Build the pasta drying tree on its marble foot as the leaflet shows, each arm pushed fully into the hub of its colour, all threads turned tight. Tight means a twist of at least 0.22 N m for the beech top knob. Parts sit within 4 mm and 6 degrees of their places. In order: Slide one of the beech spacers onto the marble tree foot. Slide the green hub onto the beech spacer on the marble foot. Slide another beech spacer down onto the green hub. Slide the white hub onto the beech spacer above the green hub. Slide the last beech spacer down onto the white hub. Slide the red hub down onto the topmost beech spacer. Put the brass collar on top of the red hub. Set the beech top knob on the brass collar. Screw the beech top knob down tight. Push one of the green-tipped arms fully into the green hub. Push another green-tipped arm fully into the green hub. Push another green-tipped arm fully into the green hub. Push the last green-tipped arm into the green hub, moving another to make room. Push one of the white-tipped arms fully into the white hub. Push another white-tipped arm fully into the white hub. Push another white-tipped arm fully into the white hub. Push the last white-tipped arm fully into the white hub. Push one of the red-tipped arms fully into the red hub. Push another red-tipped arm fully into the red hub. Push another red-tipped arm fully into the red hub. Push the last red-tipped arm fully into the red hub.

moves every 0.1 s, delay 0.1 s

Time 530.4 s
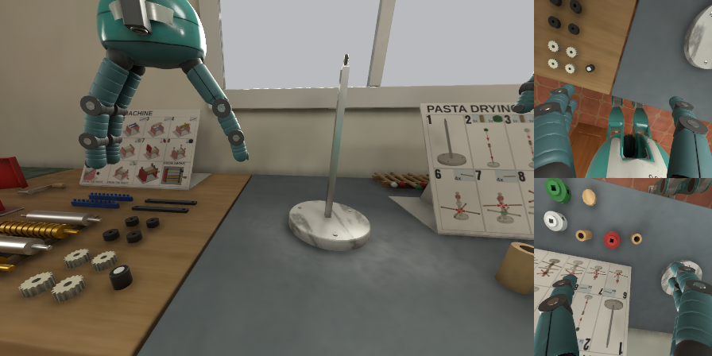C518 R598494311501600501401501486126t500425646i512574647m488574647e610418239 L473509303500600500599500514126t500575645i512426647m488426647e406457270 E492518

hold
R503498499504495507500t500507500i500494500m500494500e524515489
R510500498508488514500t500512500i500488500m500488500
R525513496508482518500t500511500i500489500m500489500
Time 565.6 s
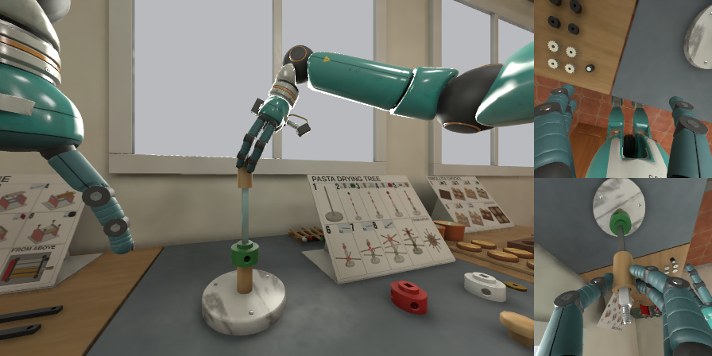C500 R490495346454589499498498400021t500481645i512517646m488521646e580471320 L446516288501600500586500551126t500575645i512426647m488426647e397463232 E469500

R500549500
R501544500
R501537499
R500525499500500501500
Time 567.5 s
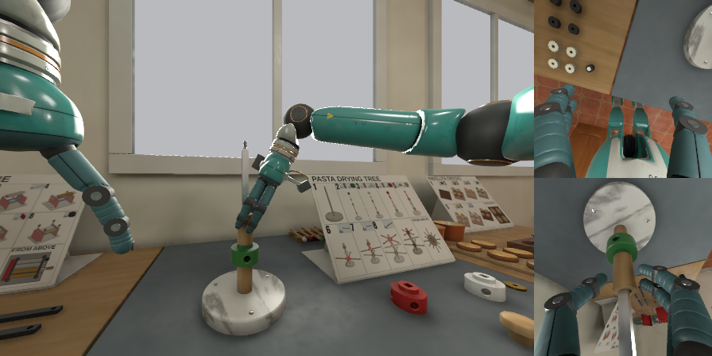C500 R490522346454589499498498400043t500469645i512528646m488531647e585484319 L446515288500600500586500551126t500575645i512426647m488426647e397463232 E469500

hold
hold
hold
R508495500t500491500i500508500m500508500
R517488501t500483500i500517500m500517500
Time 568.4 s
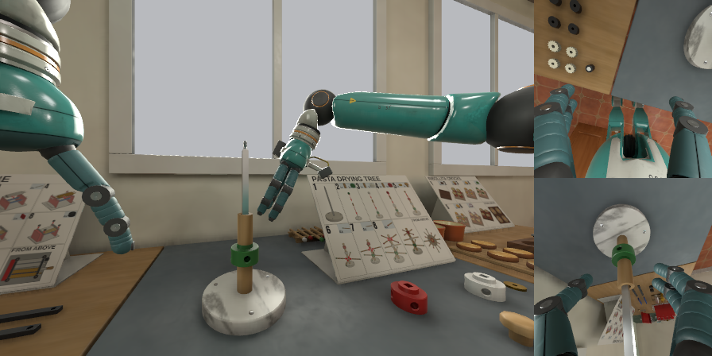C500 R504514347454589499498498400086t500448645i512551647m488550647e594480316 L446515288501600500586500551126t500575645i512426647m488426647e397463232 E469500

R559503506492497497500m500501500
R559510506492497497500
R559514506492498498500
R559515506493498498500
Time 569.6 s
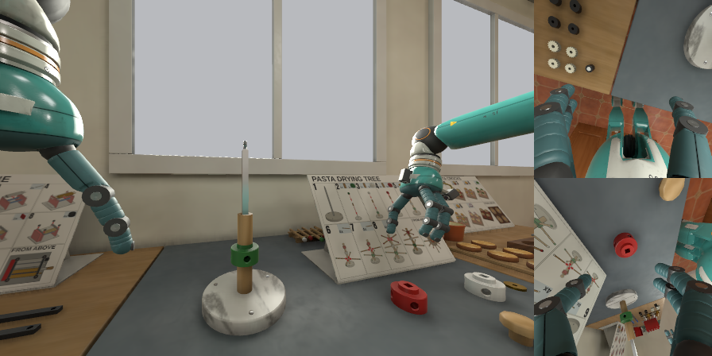C500 R582529351459589479504479402087t500447645i512552647m488551647e623468292 L446516288501600500586500551126t500575645i512426647m488426647e397463232 E469500

R560512500505501502500
R560512499507501503500
R560513498509502504500
R557514497509502504500
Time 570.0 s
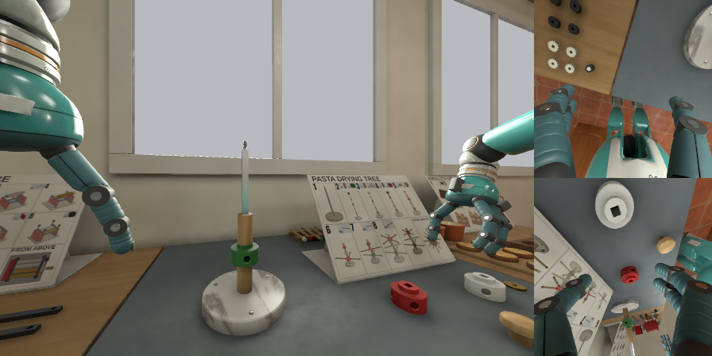C500 R606533352456589486503487401087t500447645i512552647m488551647e626464287 L446516288501600500586500551126t500575645i512426647m488426647e397463232 E469500

R542515498508502503500
R524516498506501502500
R511511499504500501500
R504506500
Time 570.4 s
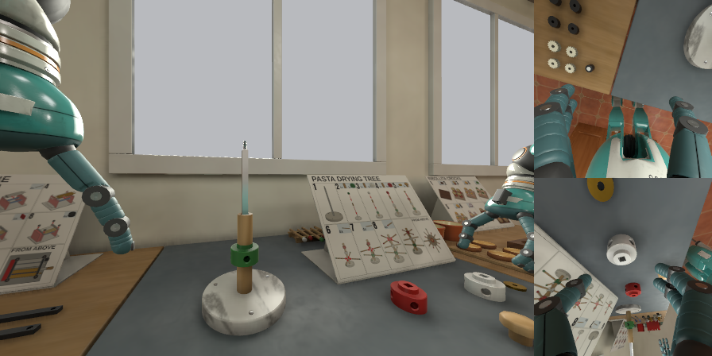C500 R625540351451587499501499400088t500447645i512552647m488551647e627466286 L446516288501600500586500551126t500575645i512426647m488426647e397463232 E469500

hold
hold
R500500500
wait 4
R497511499t500509501i500492500m500492500
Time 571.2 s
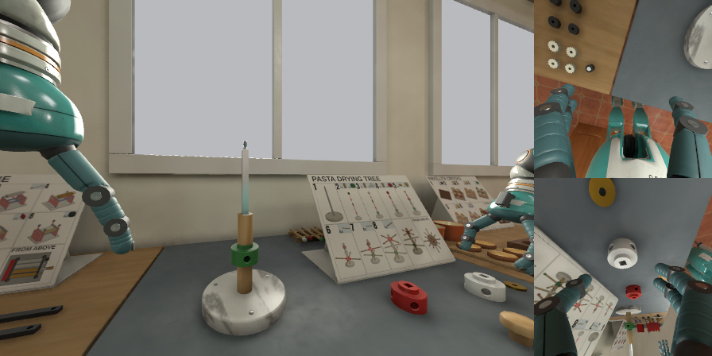C500 R625541351451587499501500400088t500447645i512552647m488551647e628467286 L446516288500600500586500551126t500575645i512426647m488426647e397463232 E469500

R494522499500501501500t500513501i500488500m500489500
R494526500t500511500i500488500m500489500
R495523501t500506500i500488500m500489500e500511505
R495518500t500503500i500488500m500488500e499507504
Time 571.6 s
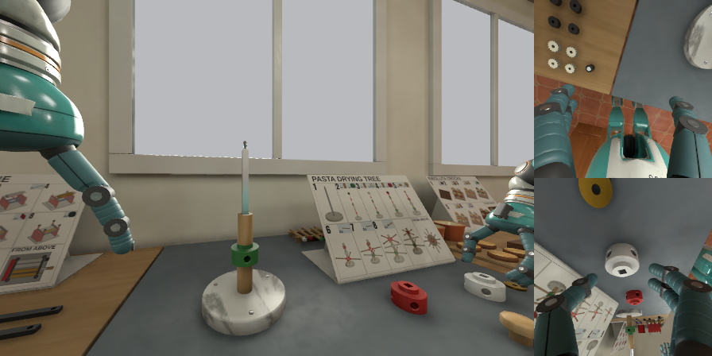C500 R623549351450586500501500400067t500458646i512542647m488542647e628470286 L446516288500600500586500551126t500575645i512426647m488426647e397463232 E469500

R495515500t500504500i500495500m500495500
R496511500t500510500i500495500m500495500
R498508500t500503499m500497499
R499504500t500505499i500494499m500494499
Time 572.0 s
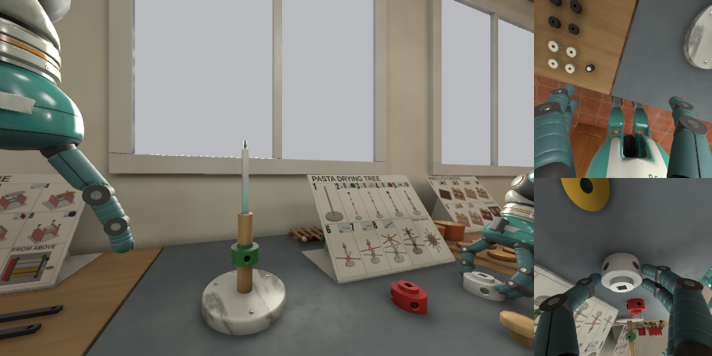C500 R621556351450586500501500400054t500462646i512533647m488534647e628473288 L446515288500600500586500551126t500575645i512426647m488426647e397463232 E469500

Rt500507498i500492498m500490498
Rt500508499
Rt500509499i500492499
Rt500510499m500491499
Rt500511498i500491498m500490498
Rt500512498m500489498
hold
Rt500514497i500490498m500488498
hold
Rt500515497i500488498m500486498
Rt500516496m500486497
Rt500517496i500487497m500485497
hold
R500500500t500519496i500485497m500484497
R502494500m500483496
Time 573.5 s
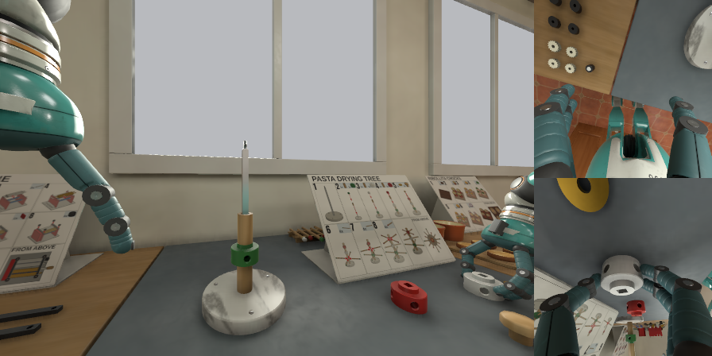C500 R621557351450586500501500400050t500464645i512530646m488532647e628474288 L446515288500600500586500551126t500575645i512426647m488426647e397463232 E469500

R505486500t500521495i500484496m500482496
R507476501
R505470501499500500500t500522494i500483495m500481495
R491463504496498501500
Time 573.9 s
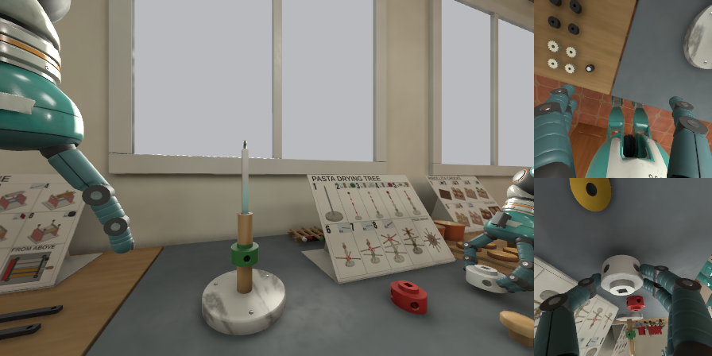C500 R623551351450586500501500400050t500464645i512530646m488532647e628471287 L446515288500600500586500551126t500575645i512426647m488426647e397463232 E469500

R474461506493497502500t500524494i500482495m500480495
R461463507492497502500
R453468506492497502500
R450471506492497502500
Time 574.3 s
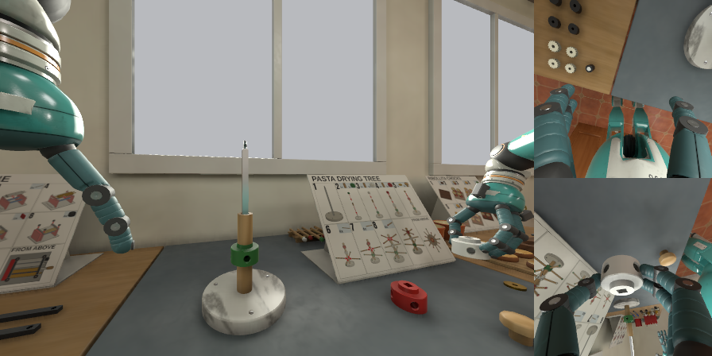C500 R613534353448585491504492400049t500464645i512530646m488532646e626466288 L446515288500600500586500551126t500575645i512426647m488426647e397463232 E469500

R450471505493498502500
R450472504494498501500
R450473503495498501500
R449473502496499502500
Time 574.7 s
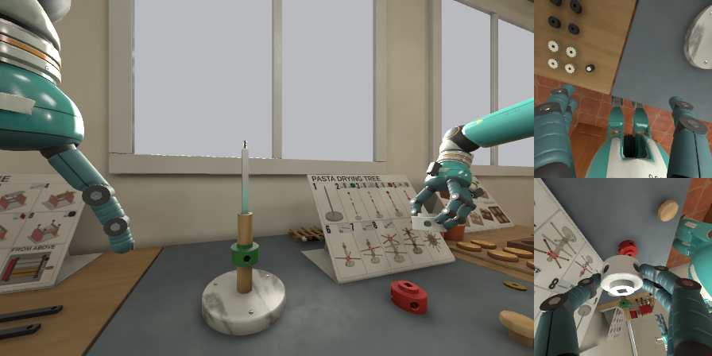C500 R591522354447583480508481402049t500464645i512530646m488531646e623467292 L446515288500600500586500551126t500575645i512426647m488426647e397463232 E469500

R449472501497499502500
R449471500498499501500
R449471499498499501500
R449472499
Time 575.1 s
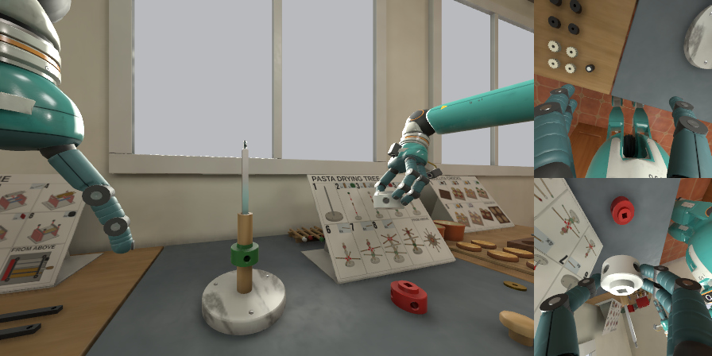C500 R569509355446581475510477403049t500464645i512530646m488531646e619469298 L446515288500600500586500551126t500575645i512426647m488426647e397463232 E469500

R449471498
R450471497501500500500
R451470497e477495517
R451470496502500500500
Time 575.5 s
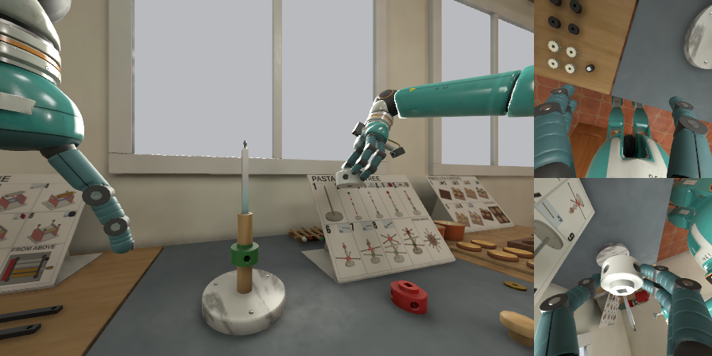C500 R546496354446580475510476403049t500464645i512530646m488531646e610470305 L446515288500600500586500551126t500575645i512426647m488426647e397463232 E469500

R451470495503500500500
R451470494504501500500
R451470493505501499500
R451469492506501499500
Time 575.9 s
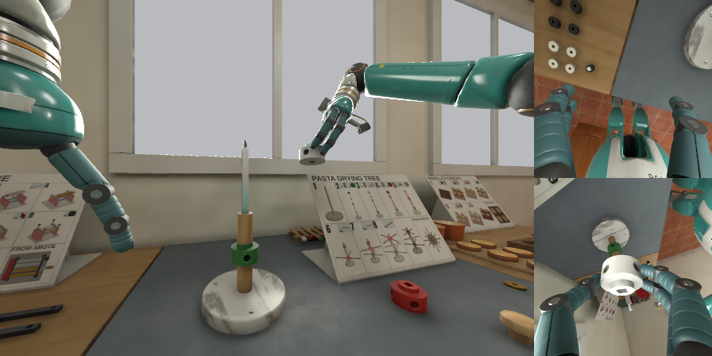C500 R524483352447582478509480402049t500464645i512530646m488531646e598467313 L446515288500600500586500551126t500575645i512426647m488426647e397463232 E469500

R452469491506502499500
R451470490508502499500
R453473489509502499500
R463482490507501499500
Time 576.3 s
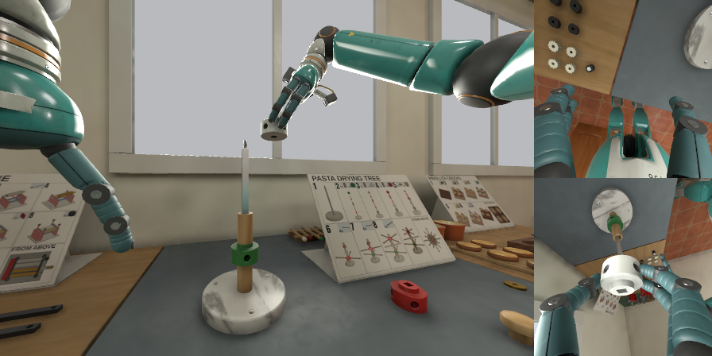C500 R503469349448585488507490401049t500464645i512530646m488531646e582461318 L446515288500600500586500551126t500575645i512426647m488426647e397463232 E469500

R476493493505501499500
R487498496504501500500
R495499498
R498500500
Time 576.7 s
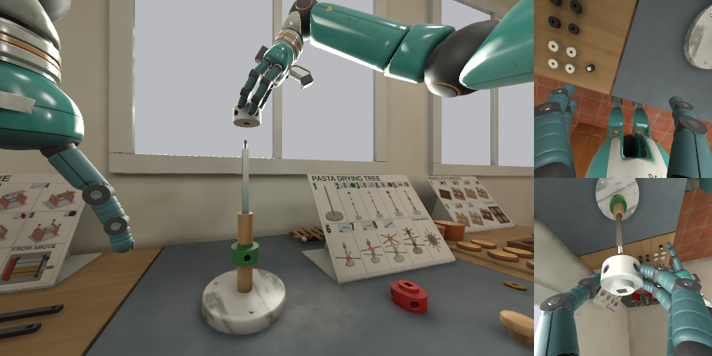C500 R491465345450586496505498400049t500464645i512530646m488531646e574457319 L446515288500600500586500551126t500575645i512426647m488426647e397463232 E469500

hold
hold
R501500500
hold
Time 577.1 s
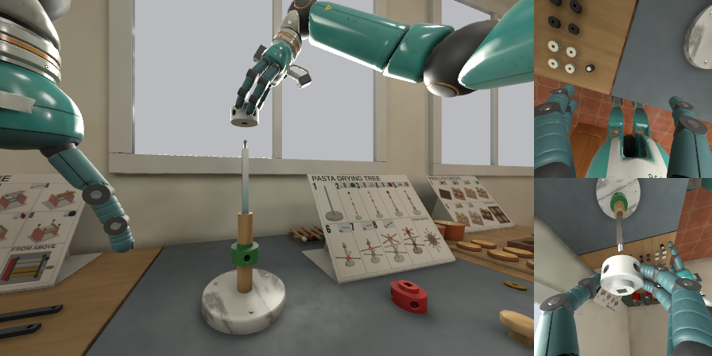C500 R490465345449586496505499400049t500464645i512530646m488532646e574457319 L446515288501600500586500551126t500575645i512426647m488426647e397463232 E469500

hold
hold
R500507500500500499500
R500513500
R500516500
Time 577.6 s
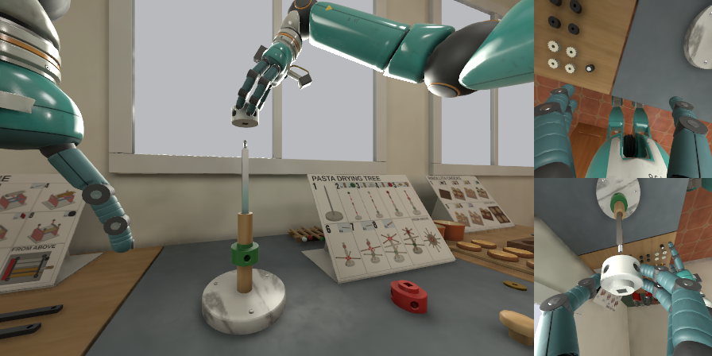C500 R490466345450586496505499400049t500464645i512530646m488532646e574457319 L446515288500600500586500551126t500575645i512426647m488426647e397463232 E469500

R500515500
R499512500
R500510500
R500508500
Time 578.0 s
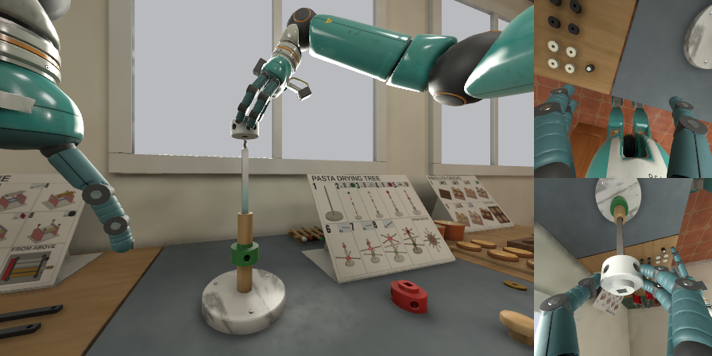C500 R490472345450586496505499400049t500464645i512530646m488532646e576460319 L446515288500600500586500551126t500575645i512426647m488426647e397463232 E469500

R500506500
R500504500
hold
hold
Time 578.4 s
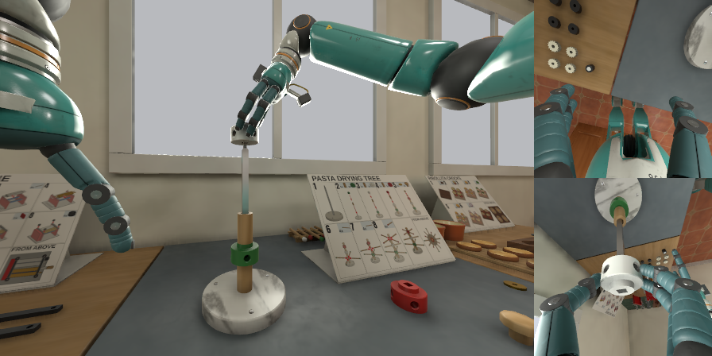C500 R490475345450586496505499400049t500464645i512530646m488531646e577462319 L446515288500600500586500551126t500575645i512426647m488426647e397463232 E469500

hold
R500505500
R500511500
R501516500
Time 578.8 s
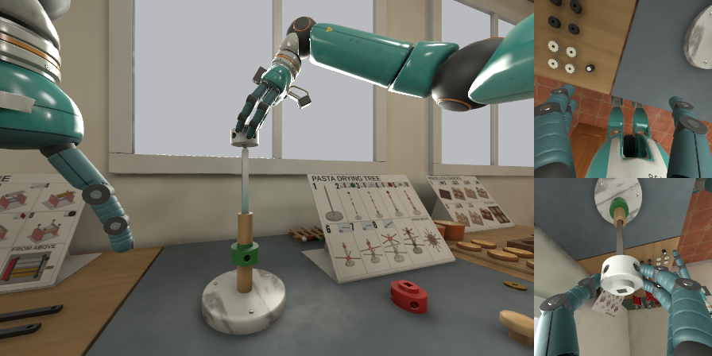C500 R490477345450587496505499400049t500464645i512530646m488531646e577462319 L446515288500600500586500551126t500575645i512426647m488426647e397463232 E469500

R501520500
R500531500
R500542500
R500547500
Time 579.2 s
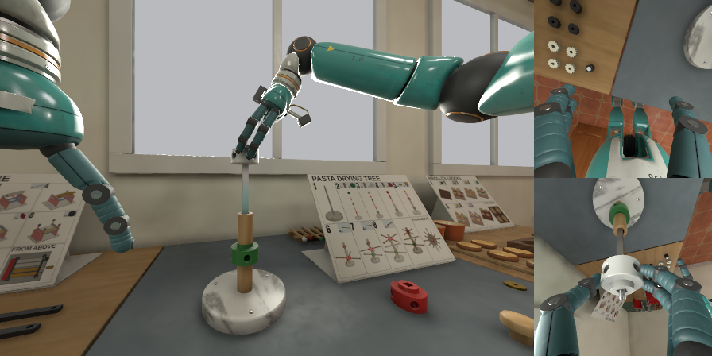C500 R490488346450587496505499400049t500464645i512530646m488532646e581467319 L446515288501600500586500551126t500575645i512426647m488426647e397463232 E469500

R500545500
R500538499500499500500
R500530499500498500500
R500521500500497500500
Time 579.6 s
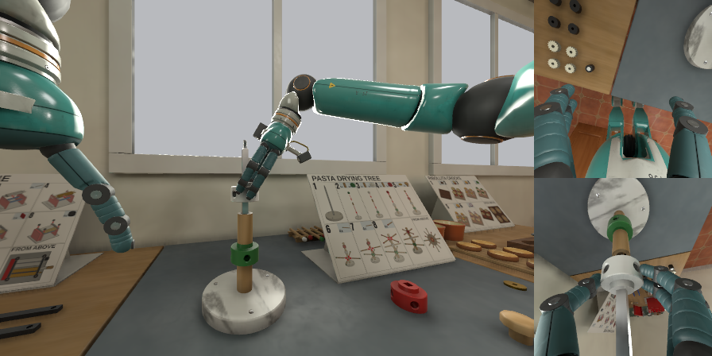C500 R490507345450587496506499400049t500464645i512530646m488531646e585475319 L446515288501600500586500551126t500575645i512426647m488426647e397463232 E469500

R500514500500497500500
R500507500
hold
hold
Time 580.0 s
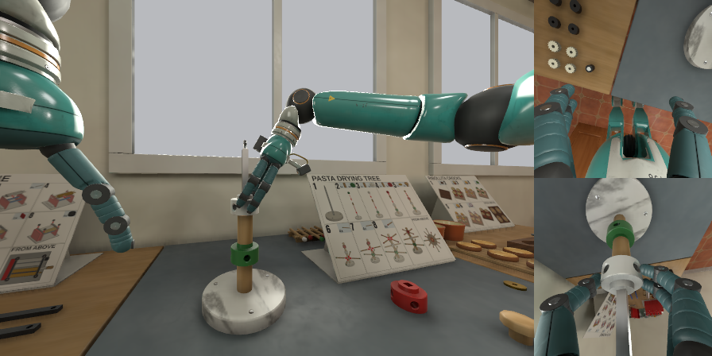C500 R490512346450587495509499400049t500464645i512530646m488531646e585478319 L446515288500600500586500551126t500575645i512426647m488426647e397463232 E469500

Rt500518496i500487497m500485497
Rt500506499i500495499m500495499
Rt500499500i500501500m500501500
Rt500498500i500502500m500502500
Rt500497500i500503500m500503500
Rt500497500i500504500m500504500
Rt500489500i500514500m500512500
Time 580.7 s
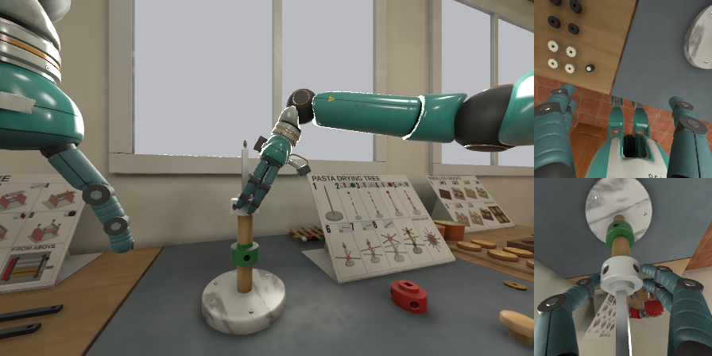C500 R490512346450587495509499400056t500460645i512533646m488534647e585479319 L446515288501600500586500551126t500575645i512426647m488426647e397463232 E469500

Rt500492500
Rt500495500
R500500500
hold
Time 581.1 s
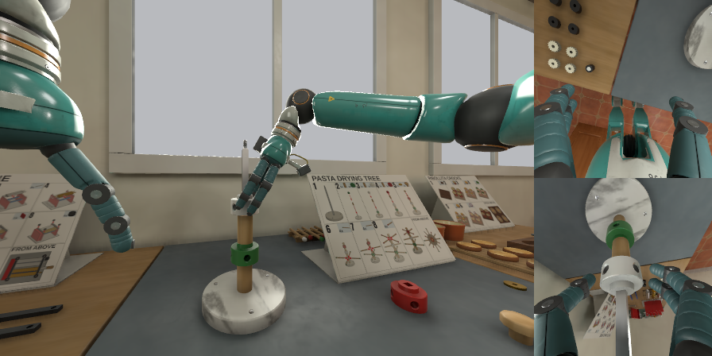C500 R490512346450587495509499400075t500453645i512545646m488545647e585479319 L446515288500600500586500551126t500575645i512426647m488426647e397463232 E469500

hold
R508494501
R517488501
R525483502
R532480503501497499500
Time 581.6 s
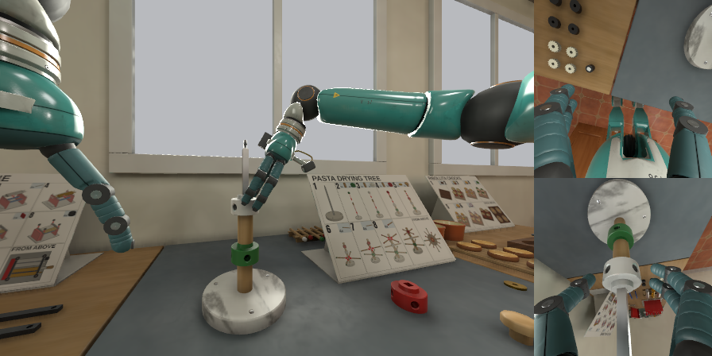C500 R494509346450587495509499400076t500452645i512546646m488545647e588477318 L446515288501600500586500551126t500575645i512426647m488426647e397463232 E469500

R543484503505484494500
R553492503510472489500
R557500503510468488500
R558508502508467489500
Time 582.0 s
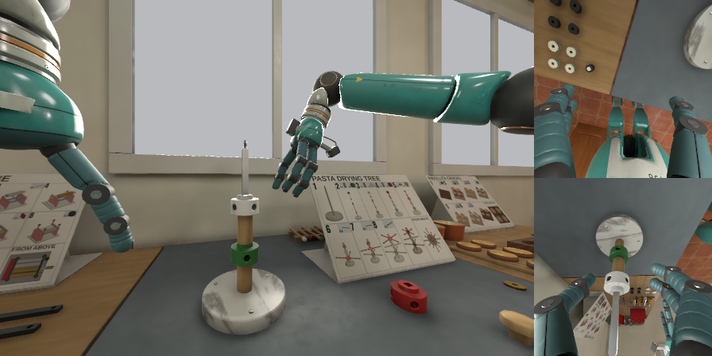C500 R512503347459591492531505405076t500452645i512546646m488545647e597472314 L446515288501600500586500551126t500575645i512426647m488426647e397463232 E469500

R558513500506467490500
R558515500504468491500
R557515500503469492500
R557515499502470493500
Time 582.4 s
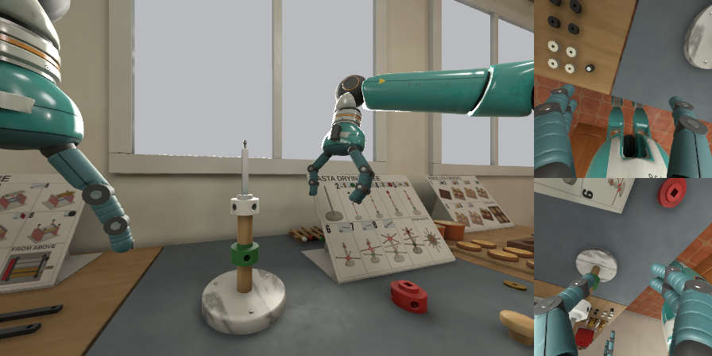C500 R539508347479597486573506432076t500452645i512546646m488545647e606470309 L446515288501600500586500551126t500575645i512426647m488426647e397463232 E469500

R557515498501470494500
R558515498500469494500
R558514498500470494500
R557513497499470495500
